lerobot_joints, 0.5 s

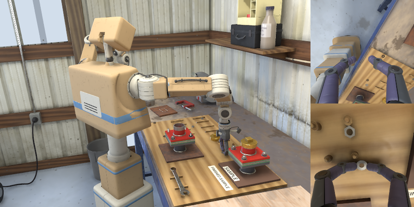R joints 92 47 -124 84 -57 4 -102, 398 -406 14, 0 0 -100, -64 -76 0, 19, tips 0 -19 130, 0 16 131. L joints 135 46 -120 132 -73 25 -8, 300 295 242, 0 0 -100, 100 0 0, 27, tips 0 22 146, 0 -21 147. Torso joints 583. Base. Camera -690 -1153 740, 62 72 -32, 75 -66 -7
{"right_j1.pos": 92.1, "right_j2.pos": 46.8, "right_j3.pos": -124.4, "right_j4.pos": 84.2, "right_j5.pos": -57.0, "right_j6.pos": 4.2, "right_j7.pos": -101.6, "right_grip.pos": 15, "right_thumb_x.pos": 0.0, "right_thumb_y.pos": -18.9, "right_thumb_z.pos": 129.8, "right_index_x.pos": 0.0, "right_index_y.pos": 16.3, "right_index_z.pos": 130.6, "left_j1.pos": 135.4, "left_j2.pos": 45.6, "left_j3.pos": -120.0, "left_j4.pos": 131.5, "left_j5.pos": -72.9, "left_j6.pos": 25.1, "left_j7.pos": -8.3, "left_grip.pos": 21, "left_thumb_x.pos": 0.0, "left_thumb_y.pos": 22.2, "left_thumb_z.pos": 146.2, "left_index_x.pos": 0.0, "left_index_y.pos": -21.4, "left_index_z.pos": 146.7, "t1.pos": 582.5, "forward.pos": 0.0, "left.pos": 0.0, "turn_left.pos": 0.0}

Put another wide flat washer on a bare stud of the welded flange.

{"right_j1.pos": 97.0, "right_j2.pos": 47.6, "right_j3.pos": -123.3, "right_j4.pos": 91.9, "right_j5.pos": -61.4, "right_j6.pos": 3.5, "right_j7.pos": -101.5, "right_grip.pos": 3, "right_thumb_x.pos": 0.0, "right_thumb_y.pos": -14.0, "right_thumb_z.pos": 127.5, "right_index_x.pos": 0.0, "right_index_y.pos": 7.3, "right_index_z.pos": 126.7, "left_j1.pos": 135.5, "left_j2.pos": 45.7, "left_j3.pos": -120.0, "left_j4.pos": 131.6, "left_j5.pos": -72.9, "left_j6.pos": 25.1, "left_j7.pos": -8.3, "left_grip.pos": 21, "left_thumb_x.pos": 0.0, "left_thumb_y.pos": 21.9, "left_thumb_z.pos": 145.6, "left_index_x.pos": 0.0, "left_index_y.pos": -22.2, "left_index_z.pos": 146.4, "t1.pos": 582.6, "forward.pos": 0.0, "left.pos": 0.0, "turn_left.pos": 0.0}
